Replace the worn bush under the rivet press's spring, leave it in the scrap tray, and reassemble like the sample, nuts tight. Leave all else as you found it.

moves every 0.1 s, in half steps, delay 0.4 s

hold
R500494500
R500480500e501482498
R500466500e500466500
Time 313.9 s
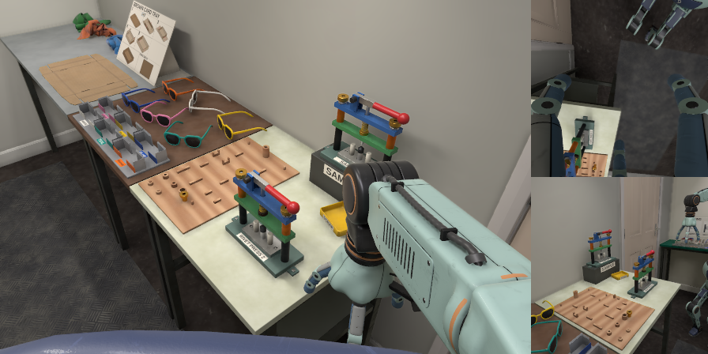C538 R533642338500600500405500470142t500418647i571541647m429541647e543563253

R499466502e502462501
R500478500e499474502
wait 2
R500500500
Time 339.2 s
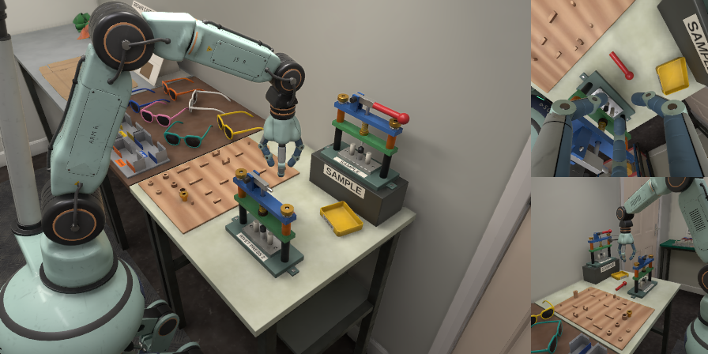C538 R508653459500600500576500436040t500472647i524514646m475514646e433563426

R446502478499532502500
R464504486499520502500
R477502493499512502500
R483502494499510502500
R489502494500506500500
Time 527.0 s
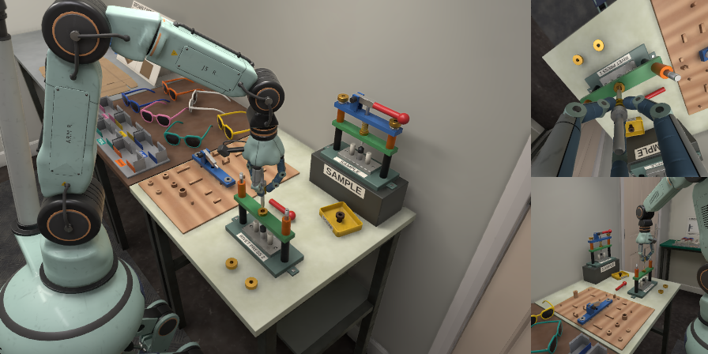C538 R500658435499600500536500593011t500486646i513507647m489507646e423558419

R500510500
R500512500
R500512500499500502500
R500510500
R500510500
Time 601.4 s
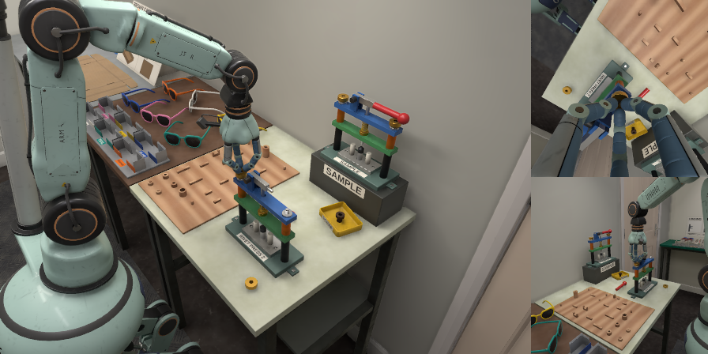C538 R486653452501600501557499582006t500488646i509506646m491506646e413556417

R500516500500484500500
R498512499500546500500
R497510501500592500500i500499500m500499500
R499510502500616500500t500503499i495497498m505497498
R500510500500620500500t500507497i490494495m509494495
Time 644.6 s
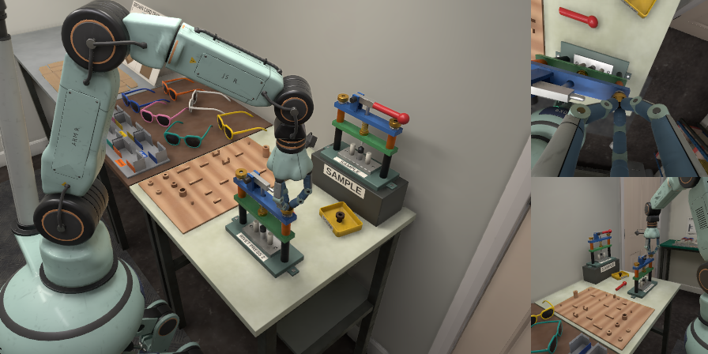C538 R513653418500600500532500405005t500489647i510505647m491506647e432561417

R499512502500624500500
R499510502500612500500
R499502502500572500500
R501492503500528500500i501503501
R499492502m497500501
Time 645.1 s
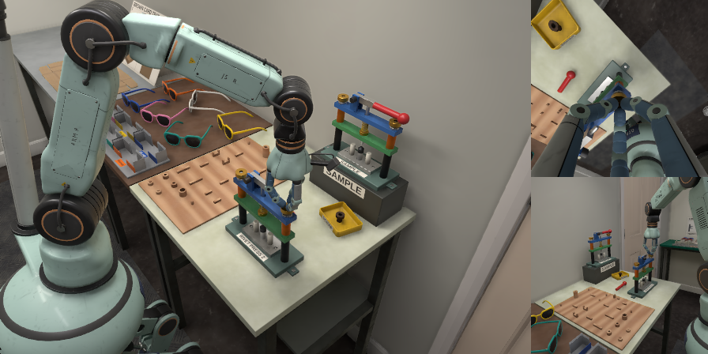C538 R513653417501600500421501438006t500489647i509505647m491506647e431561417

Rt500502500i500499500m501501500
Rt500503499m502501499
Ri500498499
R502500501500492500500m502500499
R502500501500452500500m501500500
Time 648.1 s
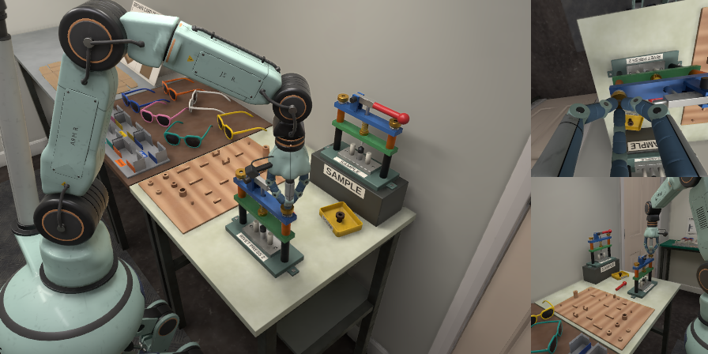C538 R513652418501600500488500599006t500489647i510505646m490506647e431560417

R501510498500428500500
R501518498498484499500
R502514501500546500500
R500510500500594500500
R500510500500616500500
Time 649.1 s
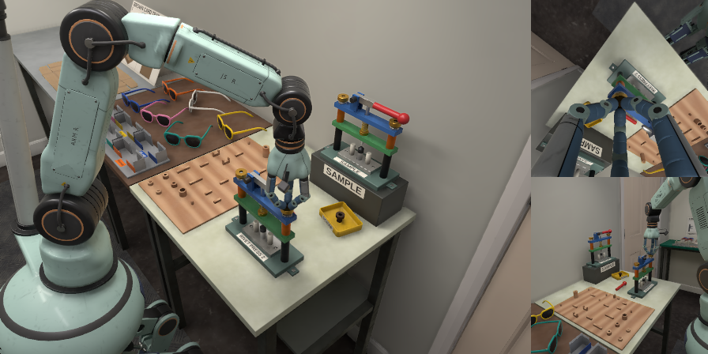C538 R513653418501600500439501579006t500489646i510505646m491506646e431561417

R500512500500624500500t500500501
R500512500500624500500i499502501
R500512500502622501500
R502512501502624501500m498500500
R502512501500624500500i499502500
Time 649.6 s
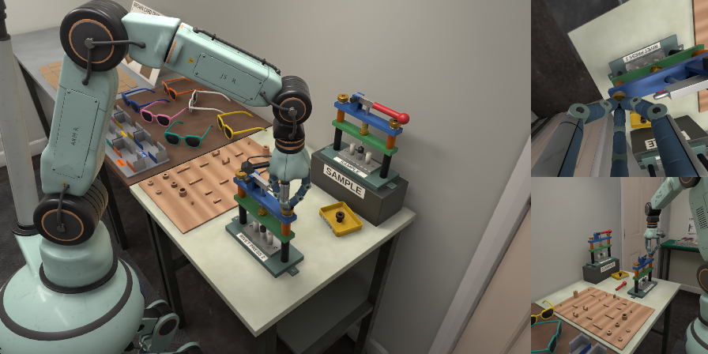C538 R513653418501600500535500594006t500489646i510505646m491505647e431561417

R502512501500622500500t500499500
R502512501500622500500m501500500
R502512501500622500500i500502500m501500500
R502512501500622500500
R502510501500624500500i500503501
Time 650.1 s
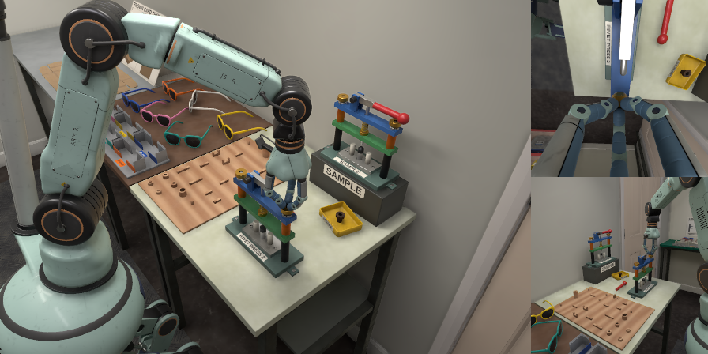C538 R513653418501600500600499498006t500489647i509505647m489505647e431561417

R502510501500624500500
R502510501500622500500t500499501i501502501
R502510501500622500500
R502510501500624500500m501501500
R501510498500624500500
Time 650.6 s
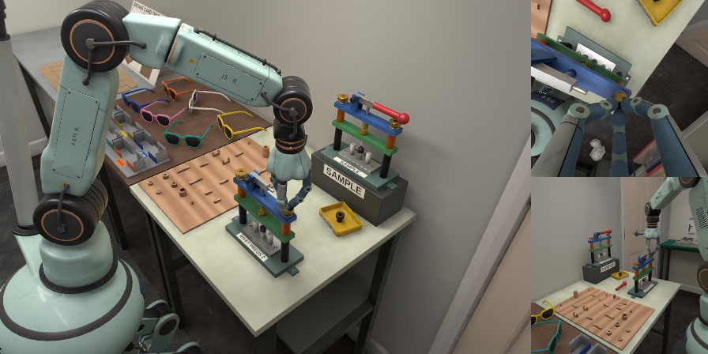C538 R513654418500600500542500409006t500489646i509506646m490505646e432561417

R501510498498624499500t500498501i502501501
R500510500498622499500m502500500
R500510500500612500500
R501500498500574500500m501500501
R501492498500530500500
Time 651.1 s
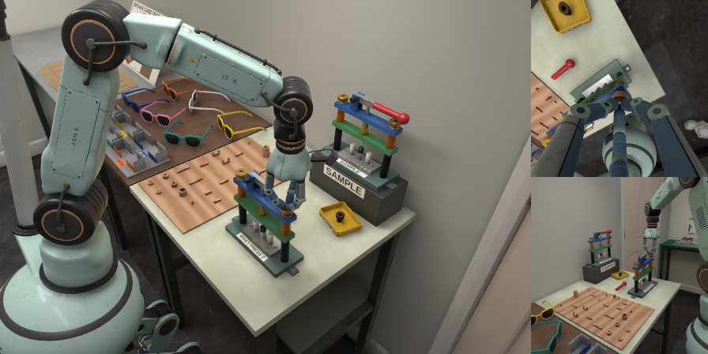C538 R513654418500600500446500416006t500490646i509506646m490506646e432561417

R500492500i501500500
Rt500501500i500499500
Rm499500499
hold
R500500500500492500500
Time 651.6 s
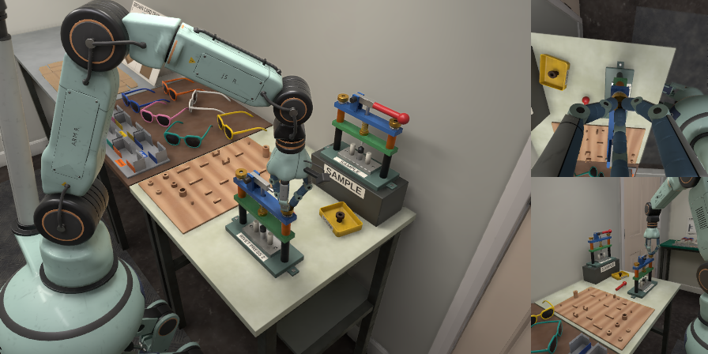C538 R513653418501600500403501477007t500488647i510507647m491506647e431561417

R500500500500450500500
R500500500499406502500
R500500500499386502500
R502500501500380500500
R500500500500380500500
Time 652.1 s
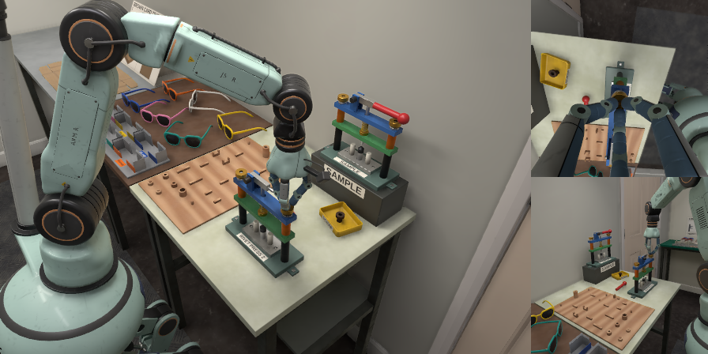C538 R513652418501600500407501462007t500489647i510506647m490506646e431561417

R500500500500380500500
R500500500500382500500
R500500500500380500500
R500500500500380500500
R500500500500378500500
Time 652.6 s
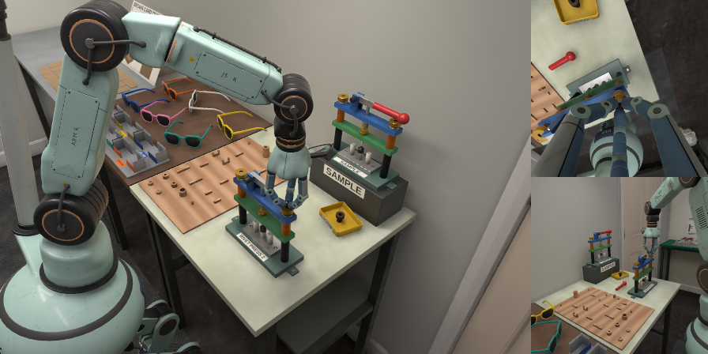C538 R513652418500600500491500400007t500489647i510506647m490506646e431561417

R500500500500382500500
R500500500500382500500
R500500500500380500500
R500500500500380500500
R500500500500380500500
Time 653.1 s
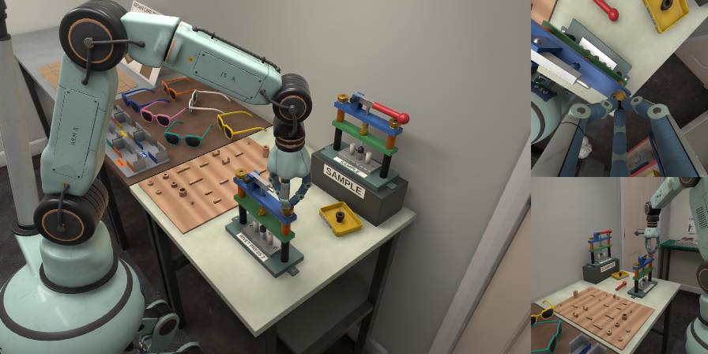C538 R513652418501600500579499439007t500489647i510506647m490506646e431561417

R500500500498382499500
R500500500498378499500
R500500500499378502500
R500500500499380502500
R500500500500380500500
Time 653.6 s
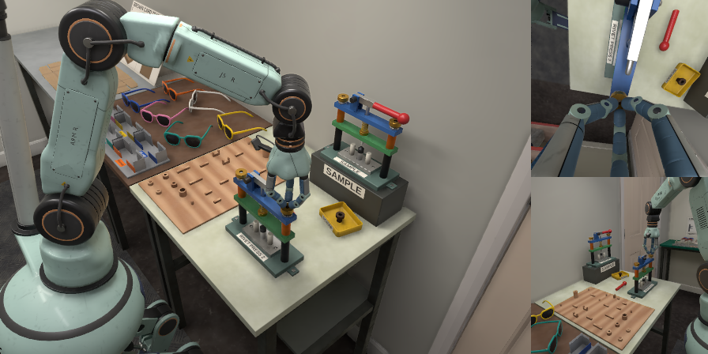C538 R513652418502600500584498554007t500489647i510506647m490506646e431560417

R500500500500382500500
R500500500498380499500
R500500500498380499500
R500500500500380500500
R500500500500382500500
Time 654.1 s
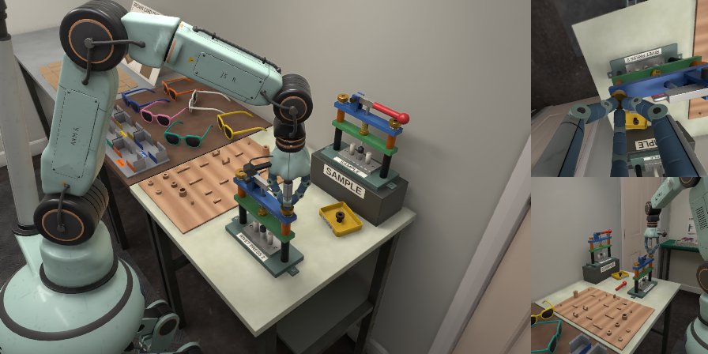C538 R513652418500600501488499599007t500489647i510506647m490506646e431561417

R500502500500388500500
R500510500500430500500
R500518500500482500500
R500514500500546500500
R498512499500596500500t500499500i499499500
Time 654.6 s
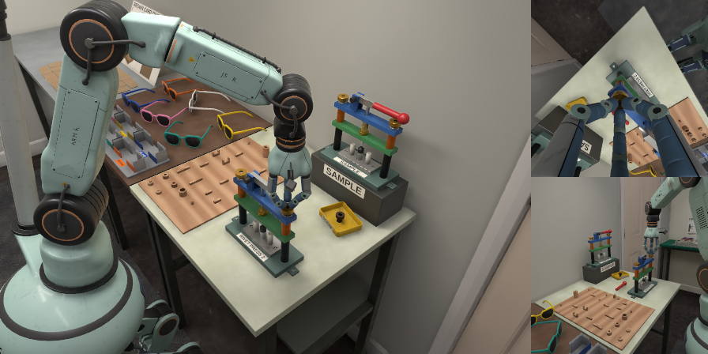C538 R513652418500600500406500535007t500489647i510506647m490506646e431561417

R500512500502616501500
R500512500502620501500
R500512500502622501500
R499512502502624501500
R500512500502622501500
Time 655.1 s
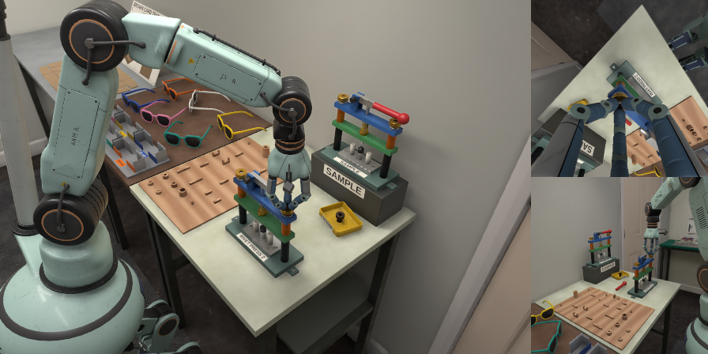C538 R513654418501600500424501565007t500489647i510506647m490506646e431561417

R500512500501624503500
R500512500499622502500
R502512501500624500500
R500512500500622500500
R500512500502622501500
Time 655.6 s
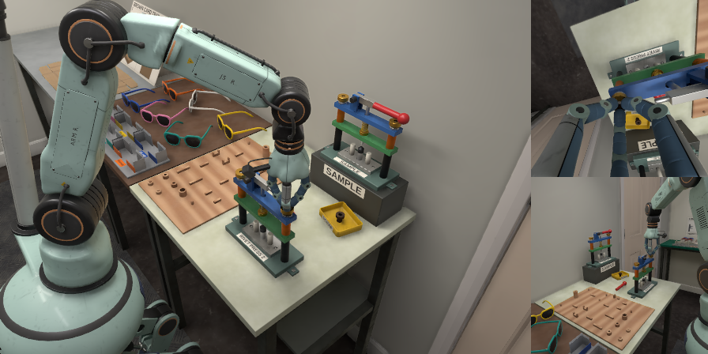C538 R513654418501600500535499594007t500489646i510506647m490506646e431561417

R500512500500622500500i499500500
R500512500500624500500
R502512501500622500500
R502512501500622500500
R500512500500620500500
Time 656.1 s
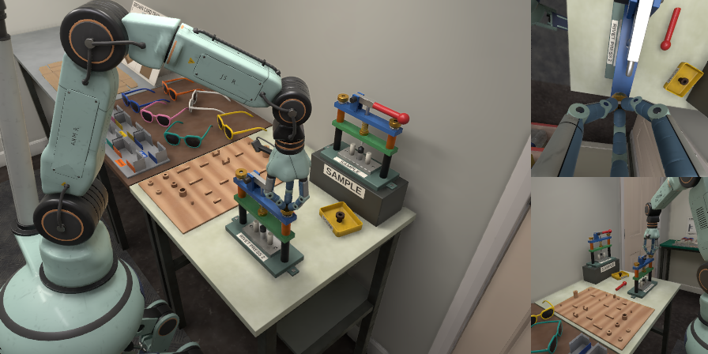C538 R513654418501600500600499509007t500489646i510506647m490506646e431561417

R500512500500622500500
R500512500500622500500m500499500
R500512500500622500500
R500512500500622500500t500500501
R500510500500622500500
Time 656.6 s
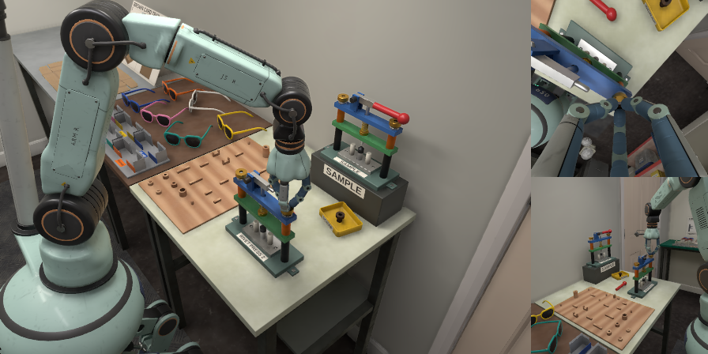C538 R513654418501600500561499421007t500489646i510506646m490506646e432561417

R500512500499622502500m501499501
R501512498499622502500
R501512498499624502500i499499500
R500510500500614500500
R500502500500570500500t500499500m499500500
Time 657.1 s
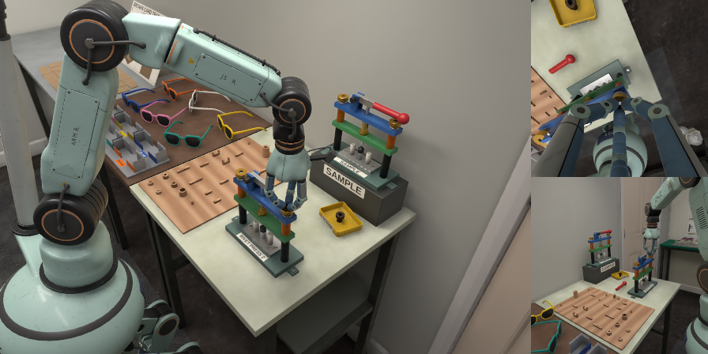C538 R513654418501600500446501416006t500490647i510506647m490505646e432561417

R499494497499530502500
R501492498i501500500
R500494500
hold
hold
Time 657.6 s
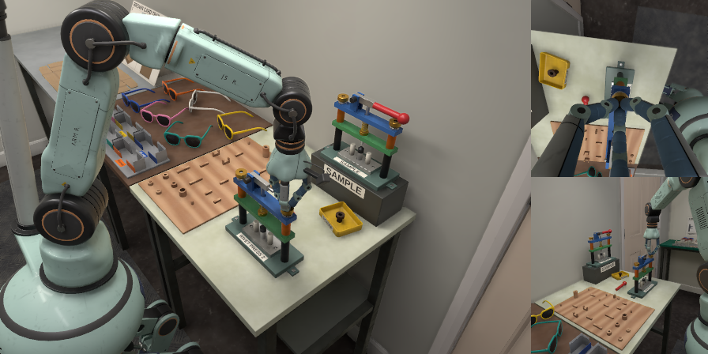C538 R513654418500600500403500477005t500489647i509505647m491505647e432561417

R500500500500450500500
R500500500500400500500
R500500500500384500500
R500500500502382501500
R500500500502382501500
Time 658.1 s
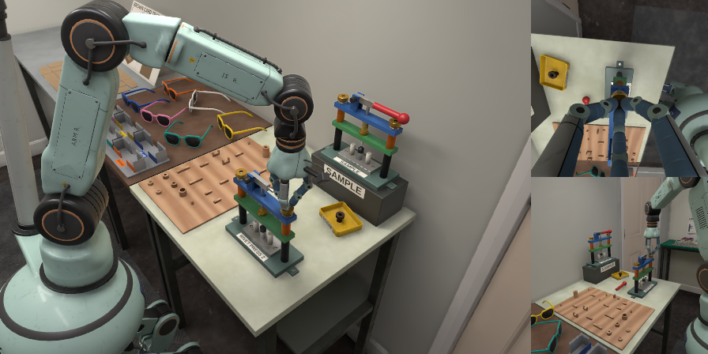C538 R513653418500600500404500473006t500489647i510505647m490505647e432561417

R500500500502378501500
R500500500500382500500
R500500500500380500500
R500500500502380501500
R500500500502378501500
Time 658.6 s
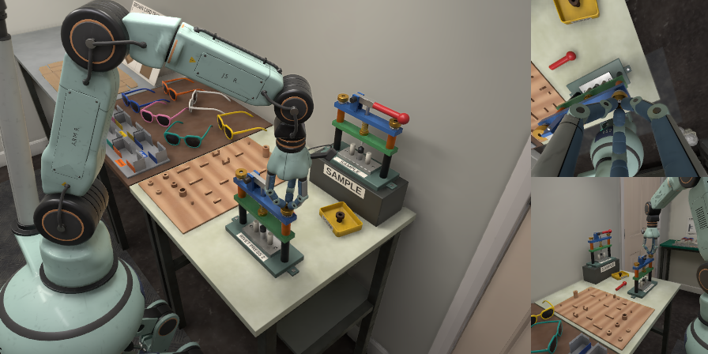C538 R513653418500600500480500402006t500489647i510505647m490505647e432561417

R500502500500380500500
R500500500500380500500
R500500500502380501500
R500500500502380501500
R500500500500378500500
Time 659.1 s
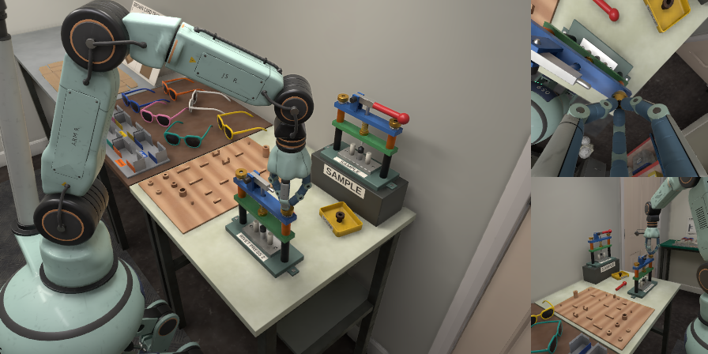C538 R513653418500600500585500448006t500489647i510505647m490505647e432561417

R500500500500380500500
R500500500500380500500
R500500500500380500500
R500500500500380500500
R500500500500378500500
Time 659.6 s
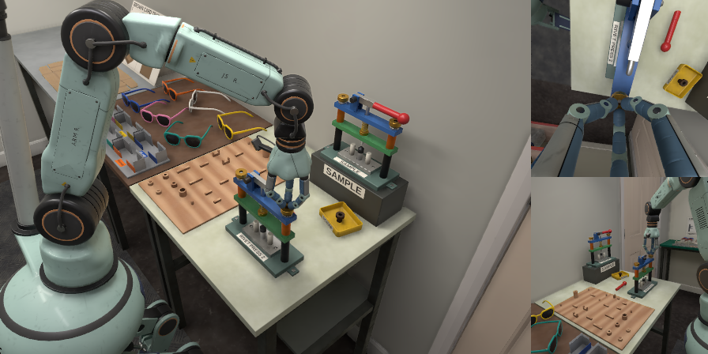C538 R513653418500600500590500544006t500489647i510505647m490505647e432561417

R500500500500380500500
R500500500500378500500
R500500500500382500500
R500500500500380500500
R500500500500380500500
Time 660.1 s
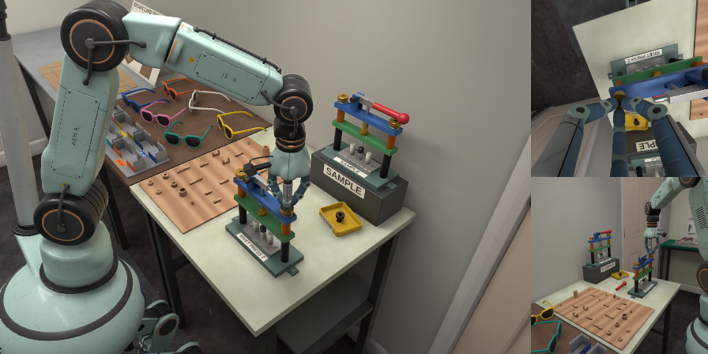C538 R513653418500600500499500600006t500489647i510505647m490505647e431561417

R500502500500390500500
R500510500500428500500
R500518500500482500500
R500514500500546500500
R500512500500596500500
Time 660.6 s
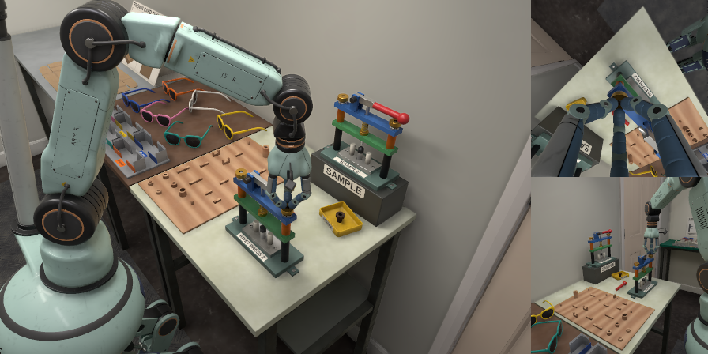C538 R513653418501600500406501535006t500489647i510505647m490505647e431561417

R500512500499618502500
R500512500499622502500i499501500
R499512502500622500500
R499512502500622500500
R500512500499624502500i499501501
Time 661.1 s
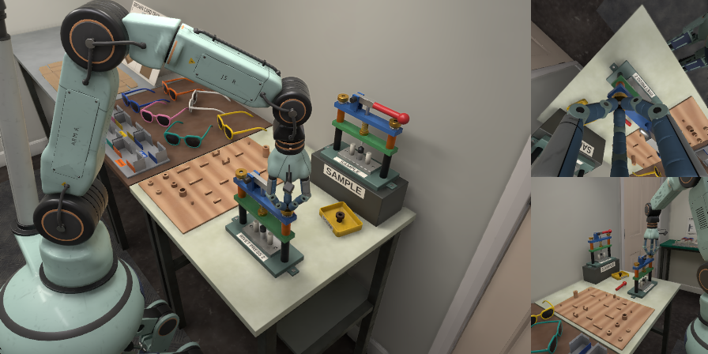C538 R513654418501600500431501573006t500489646i510505646m490506646e432561417

R500512500501624503500
R499512502500622500500
R499512502500622500500
R500512500500620500500m500501501
R500512500500624500500i500502501
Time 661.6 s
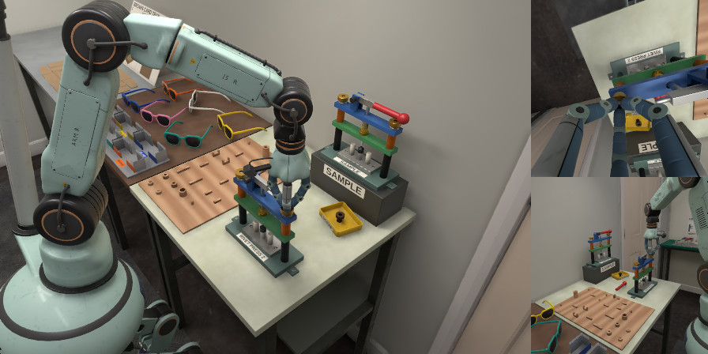C538 R513654418500600499524501597006t500489646i510505646m490505646e432561417

R500512500500622500500
R500512500500624500500
R500512500499624502500i500503501
R500512500499622502500
R500512500500620500500t500500501
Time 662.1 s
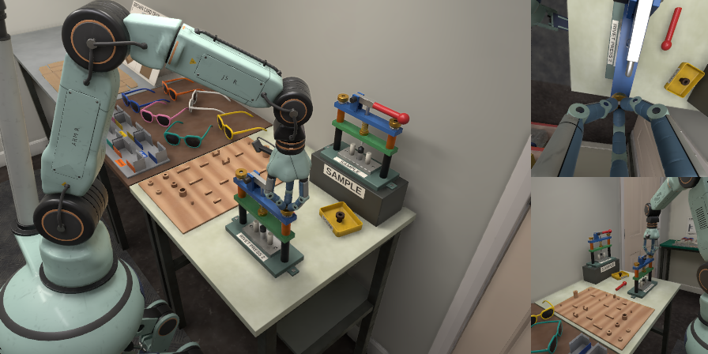C538 R513654418500600500599500510006t500489646i509505646m490505646e432561417

R500512500500622500500
R500512500500624500500i500503501m500501501
R500512500500624500500i500503501m500501501
R500512500500622500500
R500512500500622500500
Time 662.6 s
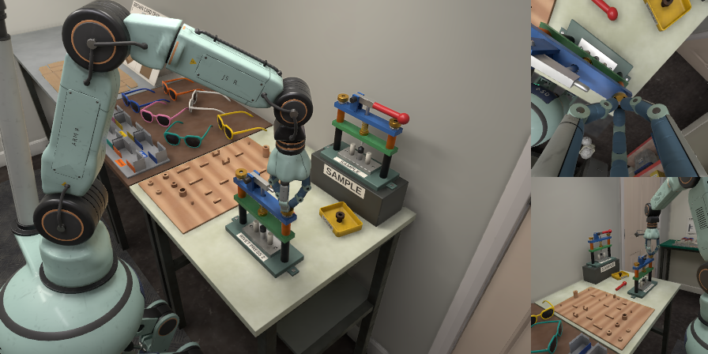C538 R513654418500600500562500421006t500489647i509505647m490506647e432561417

R500512500499622502500
R500512500499624502500
R500512500500622500500
R498512499500614500500t500498500
R498502499499572502500m499500500
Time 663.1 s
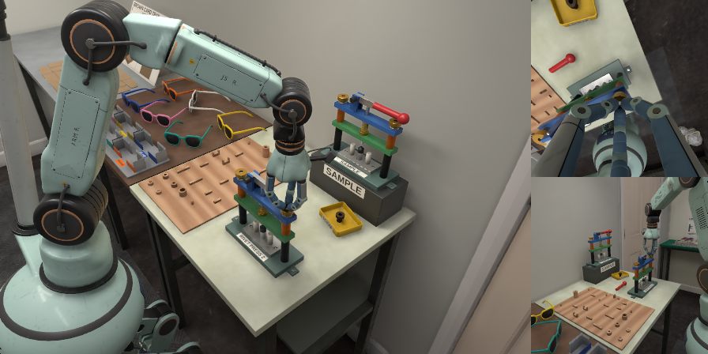C538 R513654418500600500446501416005t500490647i510505647m491506647e432561417

R498494499
R500492500500506500500
Rt500501500i501499500
Rm500499500
Ri500498499
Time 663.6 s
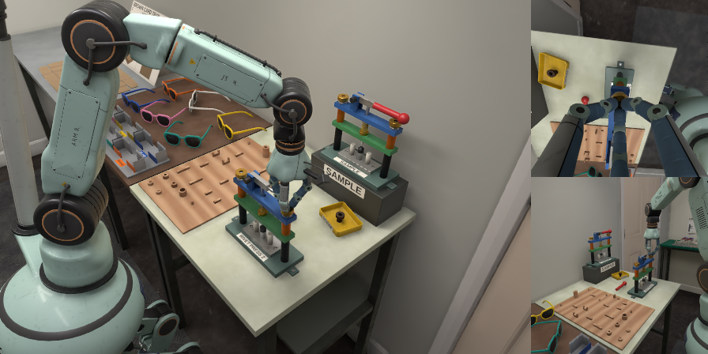C538 R513654418500600500403500477007t500488647i509507647m490506647e432561417

R500500500500492500500
R500500500500452500500
R500500500500408500500
R500500500500386500500
R500500500500384500500
R500500500500382500500
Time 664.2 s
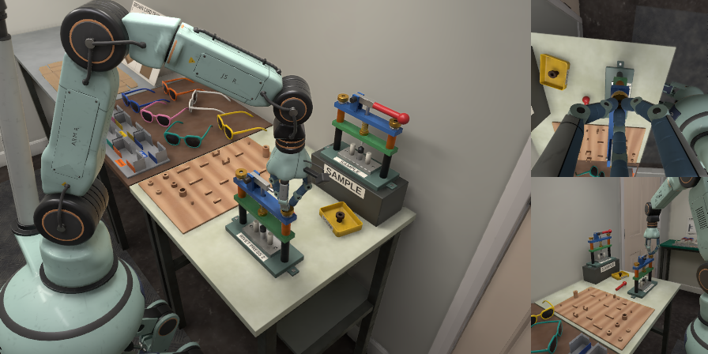C538 R513653418500600500404500471006t500489647i509506647m490505647e431561417

R500500500500380500500
R500500500500382500500
R500500500500384500500
R500502500500382500500
R500502500500382500500
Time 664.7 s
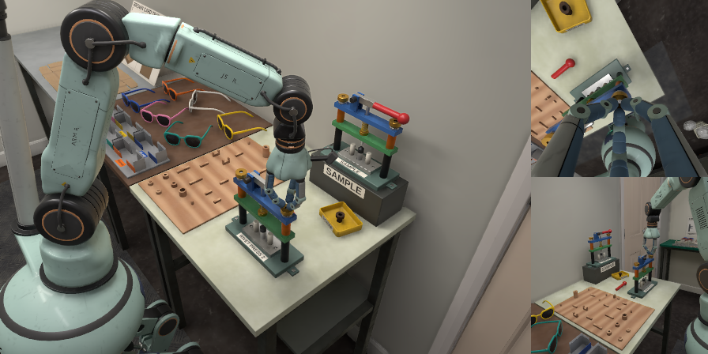C538 R513653418500600500478500402006t500489647i509506646m490505647e431561417

R500500500500384500500
R500500500500382500500
R500500500500382500500
R500500500500382500500
R500500500500382500500
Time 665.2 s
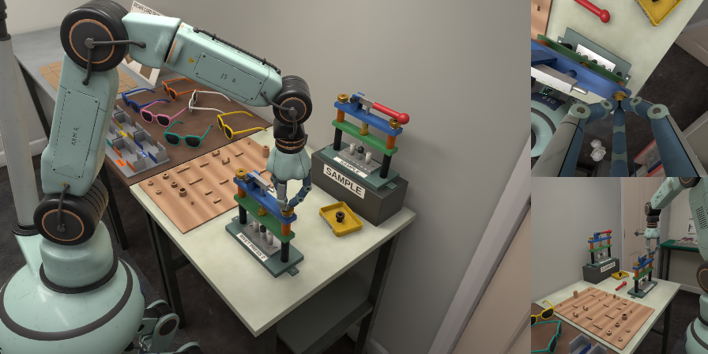C538 R513653418501600500569499428006t500489647i509506646m490505647e431561417

R500500500500382500500
R500500500499382502500
R500500500499384502500
R500500500500382500500
R500502500500390500500
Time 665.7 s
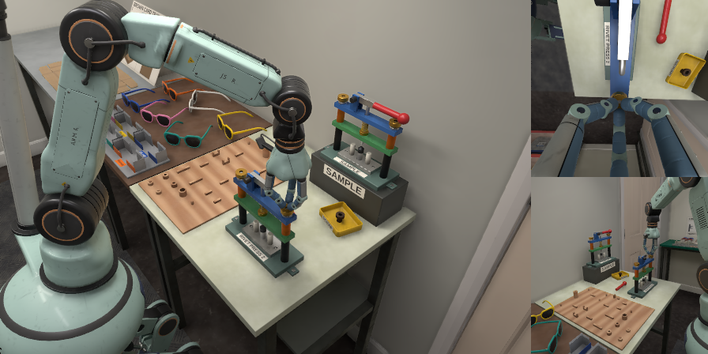C538 R513653418501600500592499540006t500489647i509506646m490505647e431561417

R500510500500432500500
R500518500500484500500
R500514500500544500500
R500512500500594500500
R500512500500616500500t500499500
